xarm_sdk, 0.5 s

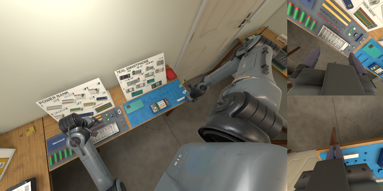R 98 -556 21, 0 0 -100, 43 90 0, 9. L 495 87 221, 0 0 -100, 0 -100 0, 94. Base. Head -52 66. Camera 197 -47 902, 25 -32 -91, -79 -62 0
right.set_servo_cartesian([98.0, -555.9, 20.9, 179.9, 0.2, 154.6])
right.set_gripper_position(81)
left.set_servo_cartesian([495.3, 86.7, 221.3, -180.0, 0.0, 0.0])
left.set_gripper_position(850)
base.move(0.0, 0.0, 0.0)
head.move(-51.9, 66.0)

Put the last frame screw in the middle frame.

right.set_servo_cartesian([97.3, -555.1, 11.9, 179.9, 0.2, 154.6])
right.set_gripper_position(86)
base.move(0.0, -0.1, 0.0)
